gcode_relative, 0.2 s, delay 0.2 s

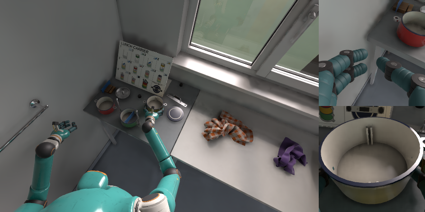R 627 -331 27, 84 -29 -46, -32 -95 0, 109, tips 0 -63 147, 12 63 147, -12 62 148. L 518 184 129, 82 -12 -56, -13 -99 2, 12, tips 0 15 145, 12 -14 146, -12 -14 146. Base. Camera 37 -241 997, 52 -11 -85, -15 -99 4

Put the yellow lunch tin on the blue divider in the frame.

T1 G91 G1 X-6.4 Y3.3 Z30.8 A0.0 B0.1 C-0.7 S94.3
T2 G91 G1 X0.0 Y0.0 Z0.0 A0.0 B0.0 C0.0 S11.8
